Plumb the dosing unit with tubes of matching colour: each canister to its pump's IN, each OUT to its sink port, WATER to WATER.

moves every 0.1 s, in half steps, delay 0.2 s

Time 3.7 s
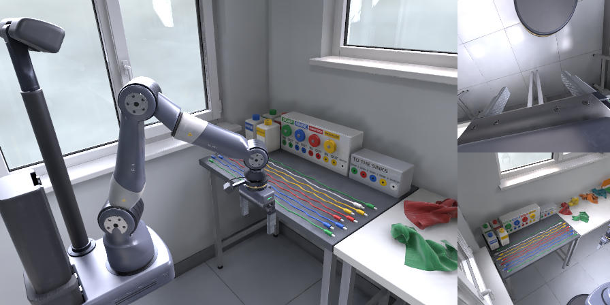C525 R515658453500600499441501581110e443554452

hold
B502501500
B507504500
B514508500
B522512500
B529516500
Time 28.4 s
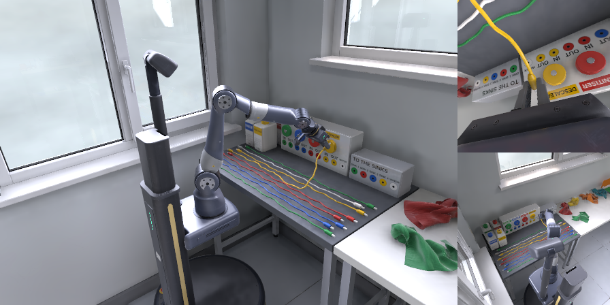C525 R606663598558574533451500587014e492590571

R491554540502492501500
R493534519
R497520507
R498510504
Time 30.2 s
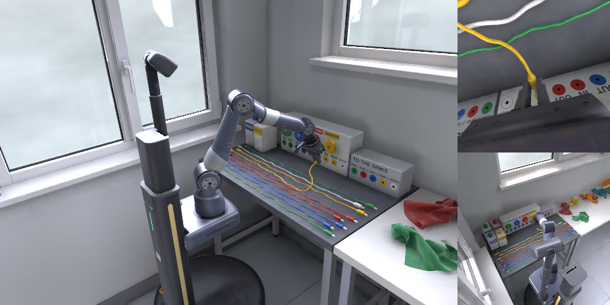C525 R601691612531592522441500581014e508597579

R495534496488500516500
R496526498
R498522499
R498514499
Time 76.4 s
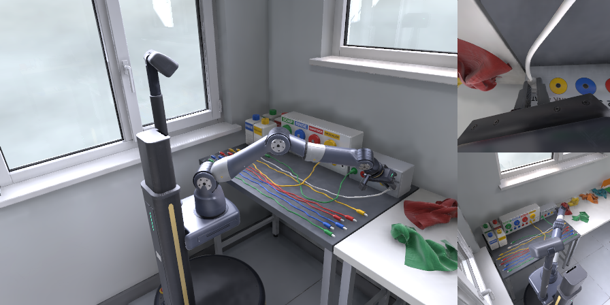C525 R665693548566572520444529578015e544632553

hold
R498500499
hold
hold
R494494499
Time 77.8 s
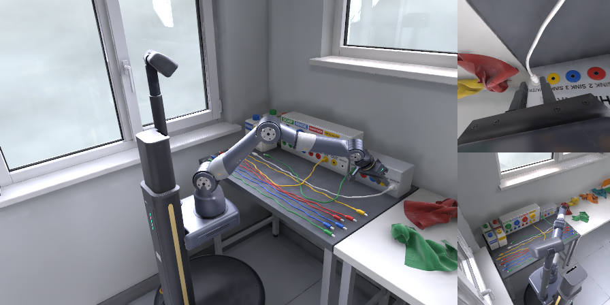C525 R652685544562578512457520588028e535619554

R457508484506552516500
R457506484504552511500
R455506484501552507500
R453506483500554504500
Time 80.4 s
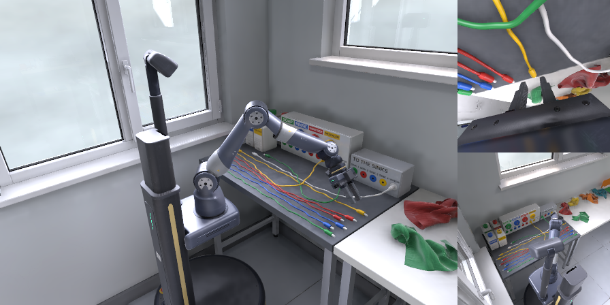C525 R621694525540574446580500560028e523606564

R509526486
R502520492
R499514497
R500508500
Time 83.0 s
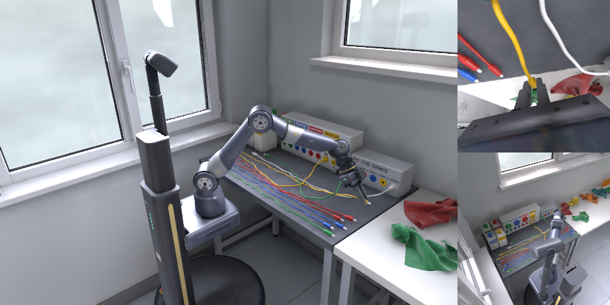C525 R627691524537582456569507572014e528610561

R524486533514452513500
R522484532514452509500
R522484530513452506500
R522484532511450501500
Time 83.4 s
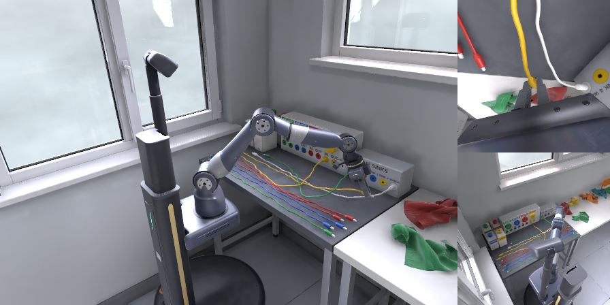C525 R633688532537590478541506591014e530612558

R523484531511450496500
R522482530510452492500
R521484527510452487500
R521484527508454484500
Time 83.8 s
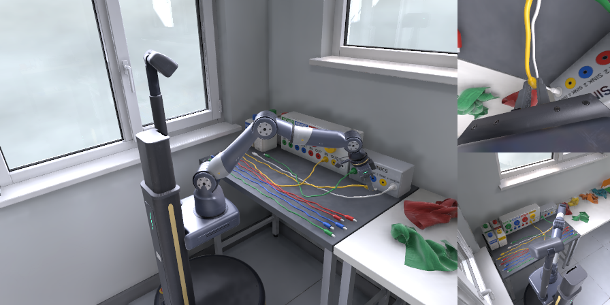C525 R638685539541591500506498600014e532615556

R521482527507454481500
R520482529506454478500
R519484526505456476500
R518484524503460475500
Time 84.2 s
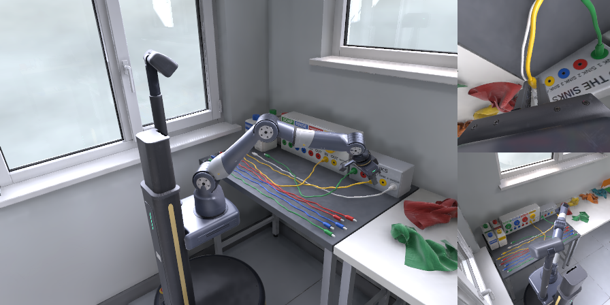C525 R643682545548585521470493595014e533617553

R513484519502468477500
R509488513501478483500
R504494506502488492500
R500496504502494496500
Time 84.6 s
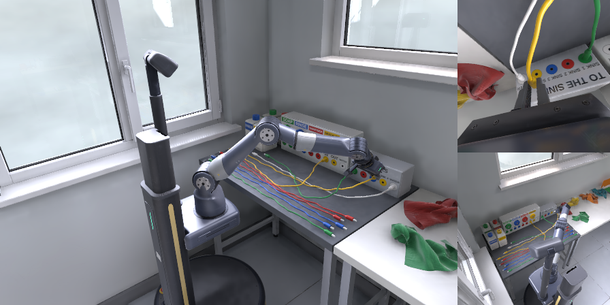C525 R647679549554576537445499584014e534619550

R499498502
hold
hold
hold
hold
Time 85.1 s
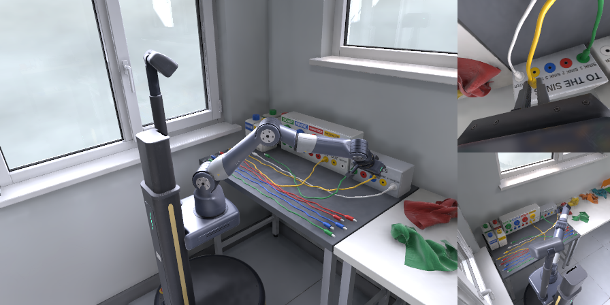C525 R648679550555574540442499581014e535620549

hold
R501508503
R504518506497498501500
R510534511
R514544513
R516548512
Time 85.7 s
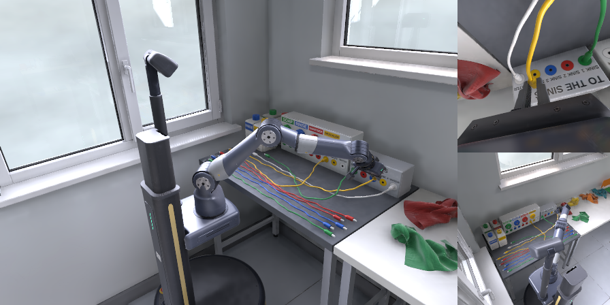C525 R648682551554575539441500581014e536621550

R516540514499500502500
R514524513
R513510510500500500500
R511502509501500498500
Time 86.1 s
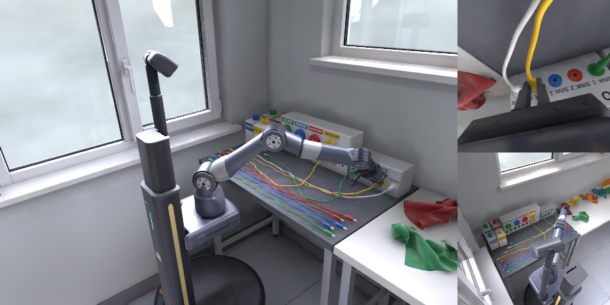C525 R652692554553575539441500581014e540626550

R509500509
R507498508
R505498504
R501496503
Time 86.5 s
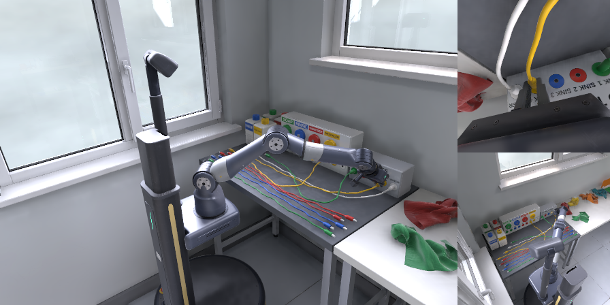C525 R655693556553575539441500581014e543630551

hold
hold
R506496505
R511496509502500496500
R516496514
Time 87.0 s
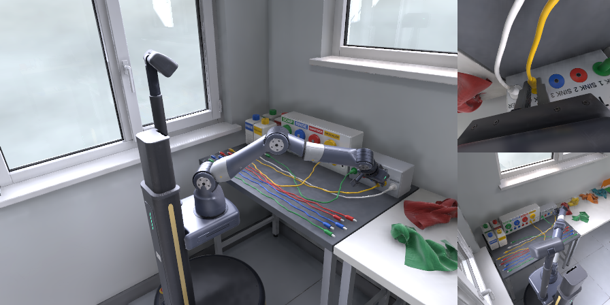C525 R655693556553575539441499581014e543630551

R518496517504500495500
R518496517504500495500
R520496518
R520496518
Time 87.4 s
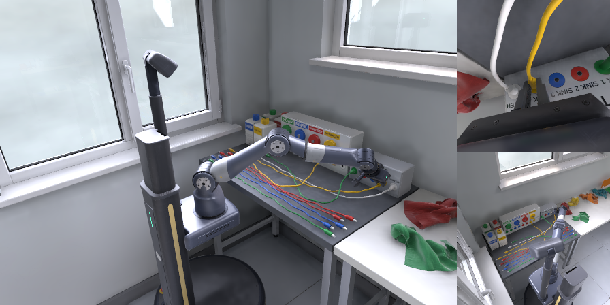C525 R657693557553575540441499581014e544632552

hold
R516496514503500493500
hold
hold
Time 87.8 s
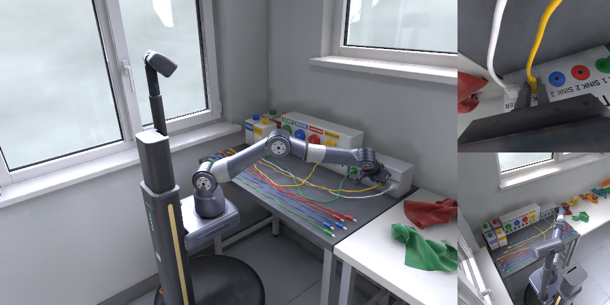C525 R658693558553575540441499581014e545634552

R507496508502500496500
R501494503498500499500
R496494498
R493494497500500500500
R493494497
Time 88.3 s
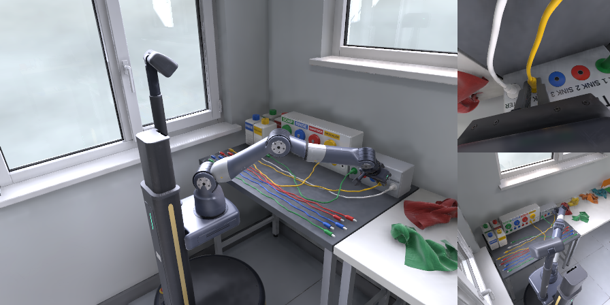C525 R658693558553576539441499581014e545633552

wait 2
R496496500
hold
R496496498
hold
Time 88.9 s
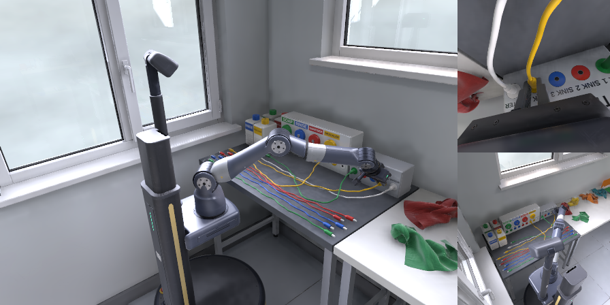C525 R658693558553575539441499581014e545633552

R497498501
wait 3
R496498498500500500514
R493496497
R492494494
hold
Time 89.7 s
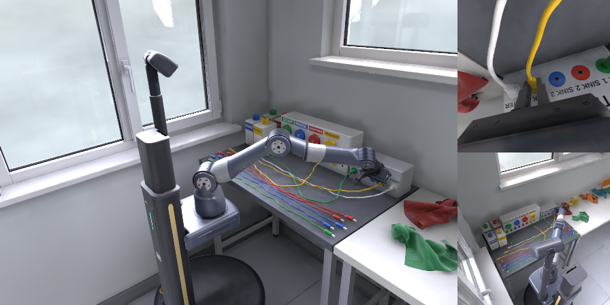C525 R658693558553576539441499581017e545633552

hold
R497498501
R496496500
R491486496
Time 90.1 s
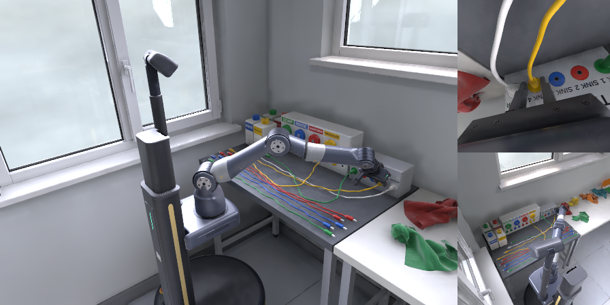C525 R657693557553576539441499581028e544632552

R484476488
R472464480499504502500
R463458476497510505500
R459470474496522514500
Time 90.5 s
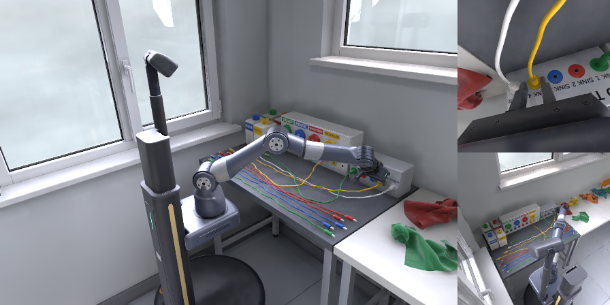C525 R655689555553576539442499581028e543630551

R458490472497532521500
R456502471496540522500
R454506470494546522500
R453506472491548520500
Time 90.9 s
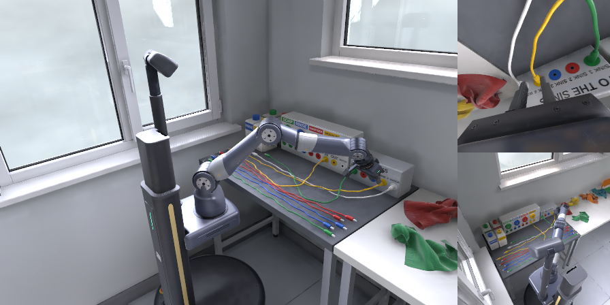C525 R646685549550582527458495591028e536620552

R453508469490548517500
R452508467490548513500
R450506466490550508500
R449504468489550504500
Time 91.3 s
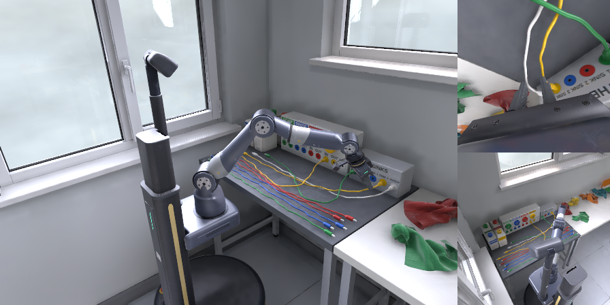C525 R636686542545589504493498600028e530613556

R445506466488550501500
R442506462488550497500
R441506462488550492500
R439504461489548486500
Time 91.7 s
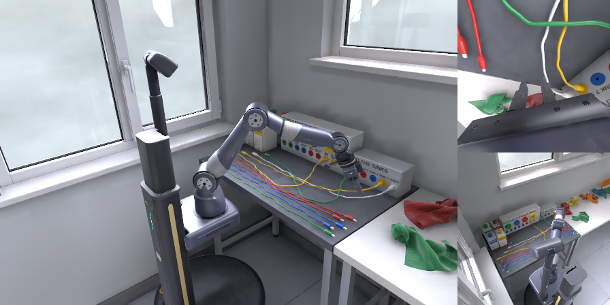C525 R625688535540590481530507595028e523607559

R438504458489544482500
R434504456489542475500
R437504460492538474500
R453502469497526479500
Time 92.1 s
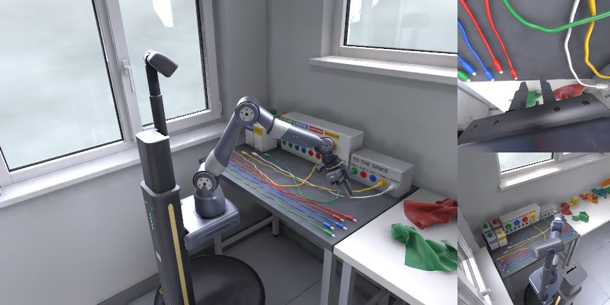C525 R612689526541582460561508579028e515601561

R471502482498514486500
R484500491499508493500
R493500497500504496500
R496500498
